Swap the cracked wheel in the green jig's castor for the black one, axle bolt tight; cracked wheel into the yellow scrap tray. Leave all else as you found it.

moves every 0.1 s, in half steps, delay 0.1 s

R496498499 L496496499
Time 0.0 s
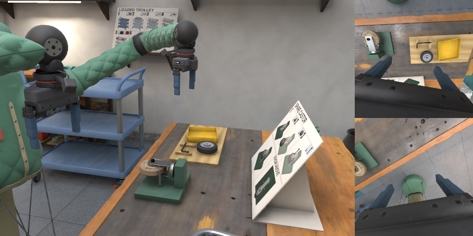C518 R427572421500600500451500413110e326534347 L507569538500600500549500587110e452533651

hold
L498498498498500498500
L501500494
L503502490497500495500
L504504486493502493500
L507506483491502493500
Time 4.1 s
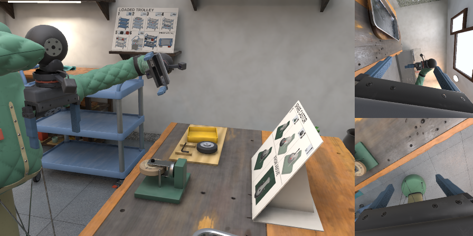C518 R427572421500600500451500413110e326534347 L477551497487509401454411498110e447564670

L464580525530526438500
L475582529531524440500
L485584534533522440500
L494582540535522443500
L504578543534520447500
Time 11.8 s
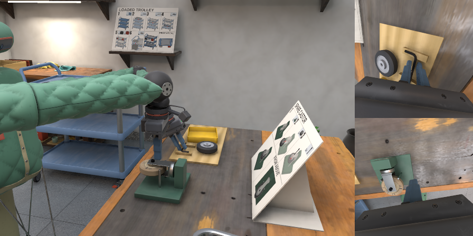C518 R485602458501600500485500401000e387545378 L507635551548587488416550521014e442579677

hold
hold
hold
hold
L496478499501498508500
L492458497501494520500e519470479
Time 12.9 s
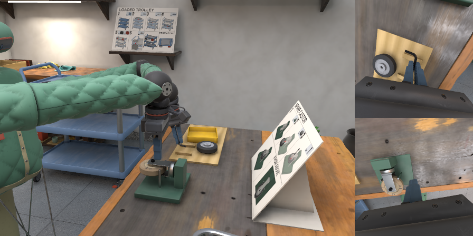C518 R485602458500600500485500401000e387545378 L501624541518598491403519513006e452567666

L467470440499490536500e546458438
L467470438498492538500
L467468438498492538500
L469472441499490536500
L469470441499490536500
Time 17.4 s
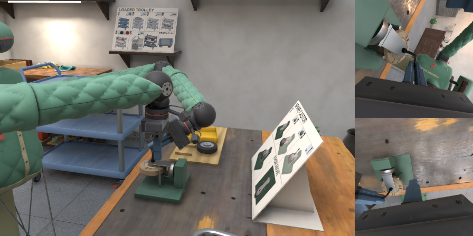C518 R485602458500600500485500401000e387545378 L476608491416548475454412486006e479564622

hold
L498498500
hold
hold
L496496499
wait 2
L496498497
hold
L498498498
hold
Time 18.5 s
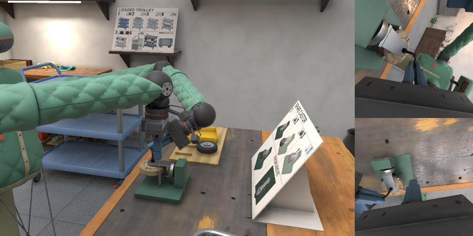C518 R485602458501600500485500401000e387545378 L476608491416548475454413486005e479564622

L498500498
L498502500
L498504500
hold
hold
L498500498502500500517
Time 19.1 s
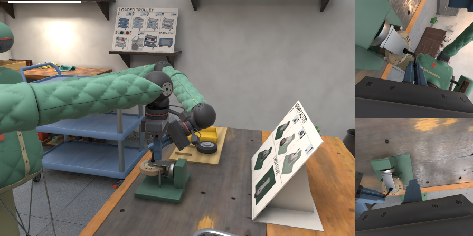C518 R485602458501600500485500401000e387545378 L476609491416548475454412487006e479564622

hold
hold
hold
L500494502
L519482509
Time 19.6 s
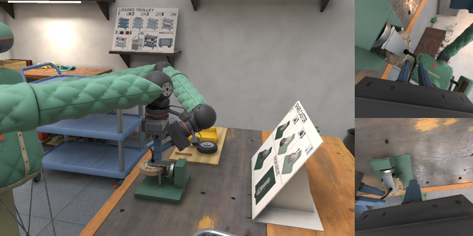C518 R485602458500600500485500401000e387545378 L476610491416548475454412486023e479564622

L542470518500498498500
L547470536505492493500
L536476556512486488500e482484536
L521482574517482484500e471482556
R495496503 L509488584519478481500e463486569
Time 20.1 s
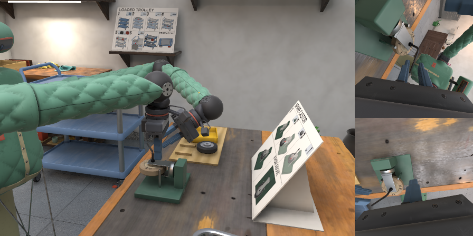C518 R485602458500600500485500401000e387545378 L486604500421554472450416478023e474561632

R496498524 L505494588521476479500e458494575
R496498550 L505494586521476479500e457496572
R495498574 L505494586521476481500e458502566
R493498586 L505492586521476481500e456504564
R494500594 L504492580519478481500
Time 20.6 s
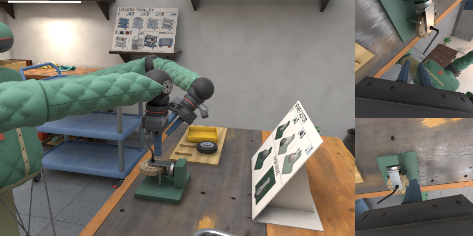C518 R485602470501600500485500401000e393543385 L488603523439573469445432452023e460560654

R494500592 L505492563517484484500
R494500592 L503494545514488488500
R493502588e543498561 L502496529509492493500
R493510572 L498496514505496497500
R496520554
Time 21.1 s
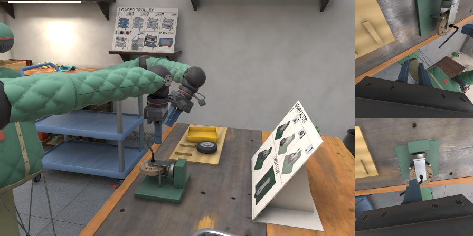C518 R484603494500600500485500401000e402542399 L490602537451582471445445437023e454562663

R496532528 L496498499
R497536510
R498528500
R498518500
R496508499
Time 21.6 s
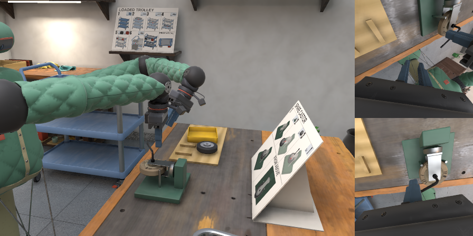C518 R484611500500600500485500401000e405546400 L489603537451582471445445437023e454562663

hold
hold
hold
R484496500 L498498500505494495509
R469498501 L500498500512486488525
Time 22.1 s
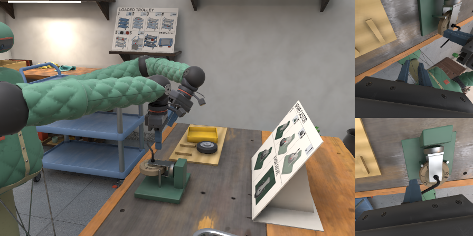C518 R483612500500600500485500401000e405546400 L490603537453583471445447436023e453562663

R462496500 L502498500517480482500
R462496498500498500500 L502498502519476481540
R463496492 L502500502521476481520
R455500489500498502500 L504500503521476479516e504478488
R450500482 L502498502521476479500
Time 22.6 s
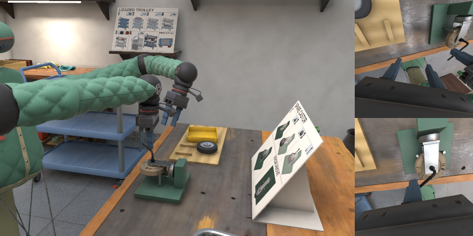C518 R474612498501600500486500401000e401545395 L491604538472594479453468418079e452559663

R450498472e480502471 L501496504522474477516
R461496454502498502500e472504461 L503498505521474479500
R473496435 L506498503521476479510
R500498419500498500500 L504500503521478483500
R527498415 L502498502517482484505
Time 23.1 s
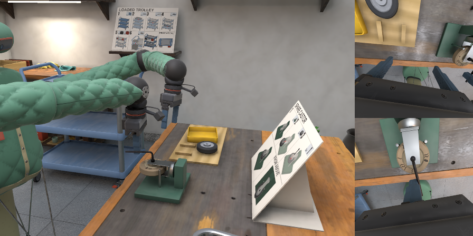C518 R466612485500600500488500401000e392545383 L492604539493600494470492405105e453553660

R561498428 L499498504512486488500
R588496457500498500500e529520523 L499496504507492493500
R594496504 L500496502505496497500
R584496547498498500500
R544498582
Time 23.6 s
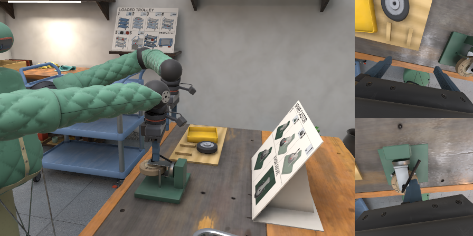C518 R487612479499600500489500401000e398548389 L493604539500600501477501403110e453551659

R498496595 L496496499
R446494577500498498500e518492529
R412494543e493488495
R404494490e466494456
R419498445502498500500e453504436
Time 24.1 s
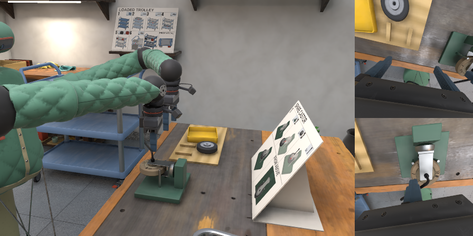C518 R475611493500600500490500400000e399545392 L492604539500600501476500403110e454551659

R463498413
R510498406
R557498430
R586498467500498500500
R585496523e557512563
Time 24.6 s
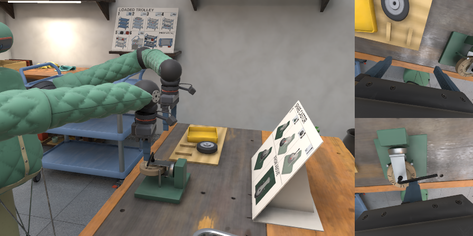C518 R481611475500600501492501400000e394549383 L493604539500600501476501403110e453551659

R565496563498498500500
R519494590
R474496591498498498500
R430494560
R406494518
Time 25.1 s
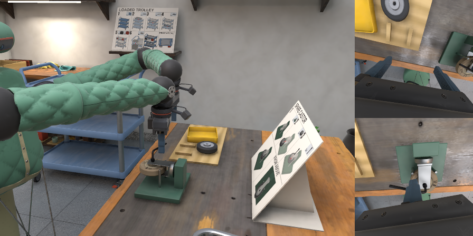C518 R482611494500600499493499400000e402547396 L493604539500600500476500403110e454551659

R412496466502498500500e460498445
R436498428e451506434
R484498407e458516441
R531498414e482522469
R573498448500498500500e517524509 L500498502
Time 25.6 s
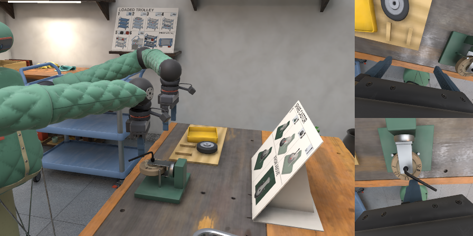C518 R473611477500600500494500400000e391547381 L492604539500600501476501403110e453551659

R592498492e546524543
R578498544500498500500e564514572
R549496578
R498494593498498498500
R451494580498498498500
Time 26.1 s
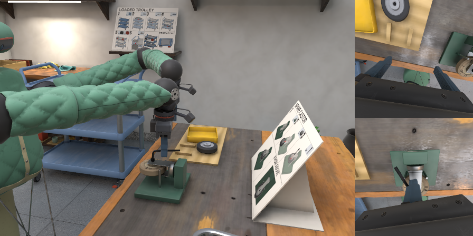C518 R488611488500600500496500400000e402548395 L493604540500600500476500403110e454551659

R415494542500498498500
R402496495
R421496446502498500500e455500438
R454496414e451506436
R508498408e470516457
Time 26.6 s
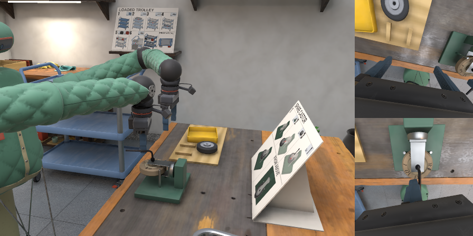C518 R470610484501600500498500400000e393545384 L492604539500600501476501403110e454551659

R554500425500498502500
R584498468
R591498516
R563496562
R527494589498498498500e555502575
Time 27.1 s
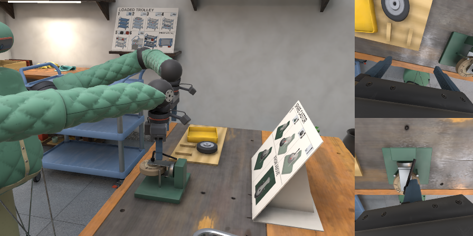C518 R488611481499600500499500400000e399549390 L493604540500600501476500403110e453551659

R474494589e535494552
R433494569500498498500e511492520
R417496530e490494488
R426496495
R445498475
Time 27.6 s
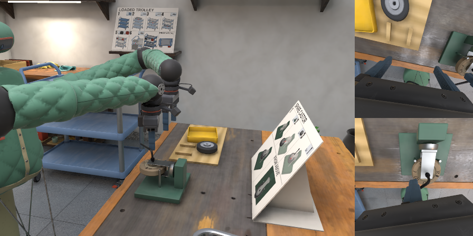C518 R475610494501600500500500400000e399545392 L492604539500600501476501403110e454551659

R460498470500498500500
R476498474
R485496479500498502500
R492496489
hold
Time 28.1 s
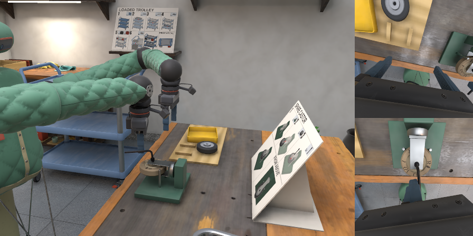C518 R469610488500600500502500400000e395546386 L493604540500600501476500403110e453551659

hold
R498498500
R498494500
R498478502
R502460502500500498513
R517458496500502498500
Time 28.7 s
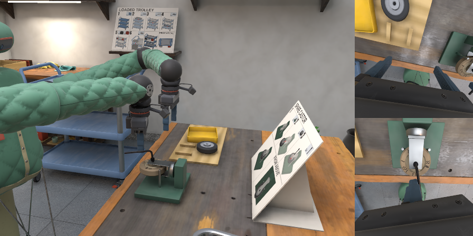C518 R469608488500600500502500400000e394544387 L493604539500600501476500403110e454551659

R532468489500504500530
R541488480500506500500e516504517
R544506478500506500500e516512515
R526528486e517526509
R509544495e517534505
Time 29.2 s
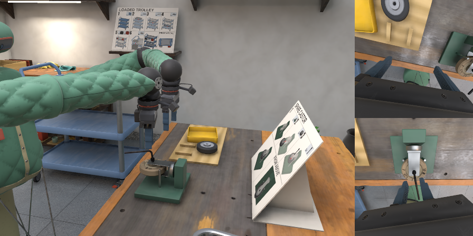C518 R479605485500600500498500400030e396545389 L493604539500600501476500403110e454551659

R498546498e514534500
R496542499e514530502
R496530499e512524504
R498518500e510520503
R498508500e509514505
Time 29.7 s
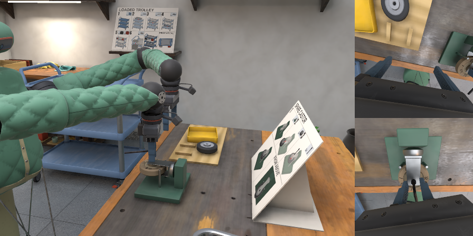C518 R479616485500600500498500400030e398550388 L493604539500600501476500403110e454551659

hold
hold
R498496498500500500470
hold
hold
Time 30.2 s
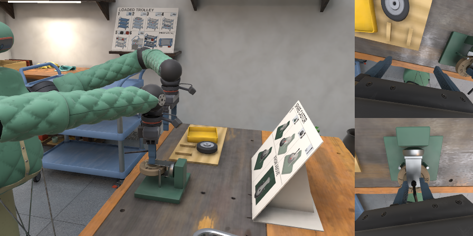C518 R479616484500600500498500400027e398550388 L493604539500600501476500403110e454551659

R496498499
hold
R496494499
R496492499
hold
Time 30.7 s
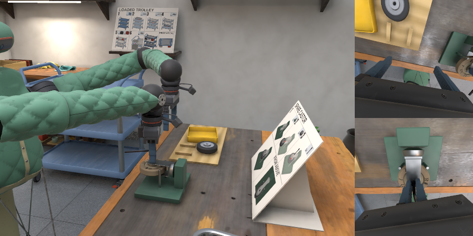C518 R479616485500600500498500400012e398550388 L493604539500600501476500403110e454551659

hold
hold
hold
R498480500
R498464500
R498448500
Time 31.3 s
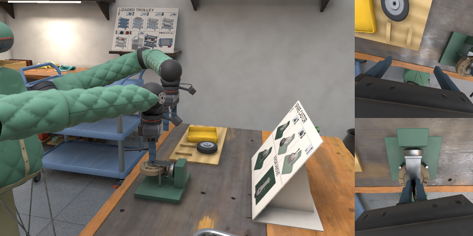C518 R479613485500600500498500400012e397548388 L493604539500600501476500403110e454551659

R496440497
R494438485500504500500
R491444468500508500500
R485464441500516500500e470488471
R478484420500520500500e458496455 L497496495
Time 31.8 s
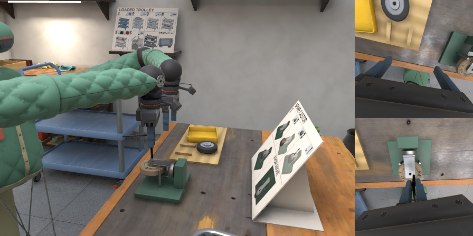C518 R478600478500600500492500400012e392542385 L493604539500600501476500403110e454551659

R476496407500524500500e454506446 L493498481
R476498407500524500500e455512449 L488502462
R476498407500524500500e453508452 L483508437e533468444
R475498409500524500500e454508457 L478510418e540460425
R478494420500520500500e459508463 L474510407e544458414
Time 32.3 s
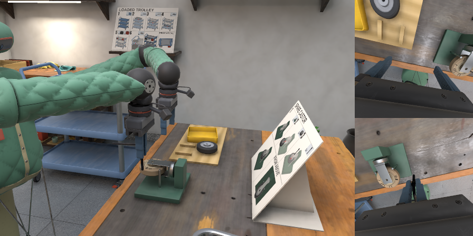C518 R472600454500600500470500405012e377542370 L490606527500600501476501403110e459545649

R482494431500518500500 L474512405e544464408
R487496452500514500500 L476512405e543470405
R489498466 L474510403e541472401
R492498485498504500500 L474510407e537476400
L474510407e535478400
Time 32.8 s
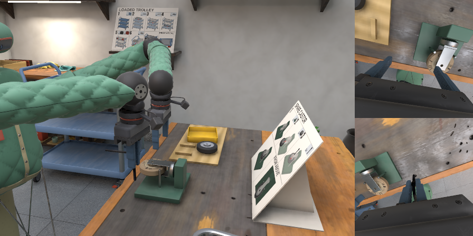C518 R469600442500600500460500408012e369543364 L484609502500600501476501403110e468535626

L476510415e531484406
L480508430e524492421
L484504447e518496438
L489502464
L493498483
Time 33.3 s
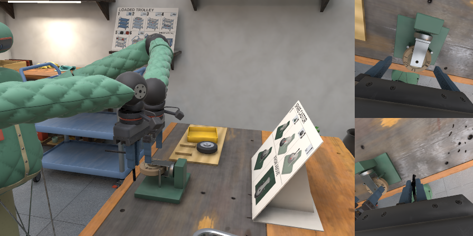C518 R469600442500600500460500408012e369542364 L480612485500600501476501403110e473531609

L497498495
hold
hold
L496516499
L496534499
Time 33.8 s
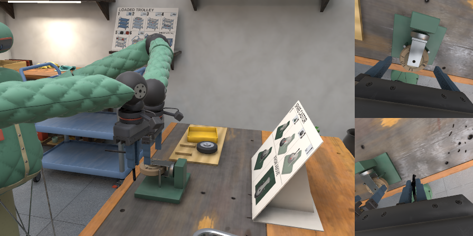C518 R469599442500600500460500408012e369542364 L480614485500600500476500403110e473532608

L496542499
L496540499498500500500
L498532500
L498526500e510514485
L498520500
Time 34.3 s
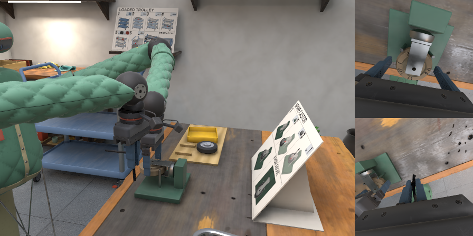C518 R469600442500600500460500408012e369542364 L479624485500600500476500403110e476536607

L496512499
L498504500
hold
L498496500500500500460
L496496499500500500460
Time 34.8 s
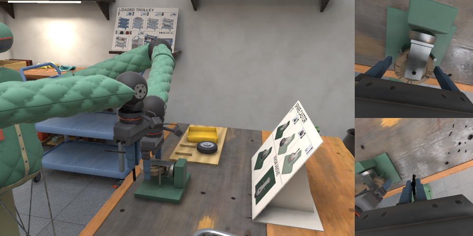C518 R469600442500600500460500408012e369542364 L480626485500600500476500403104e476537607

L496498499500500500460
L498498500500500500490
L498498500500500500490
L498498500500500498490
hold
hold
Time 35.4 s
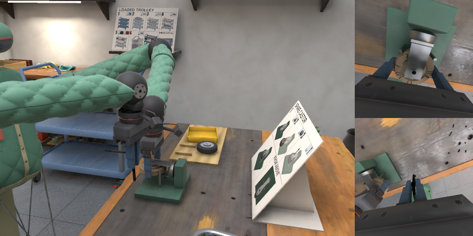C518 R469600442500600500460500408012e369542364 L479626485500600500476500403089e476537607

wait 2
L483496504
L467496507
L450496511
L437496515e498496498
L428494521e495492503
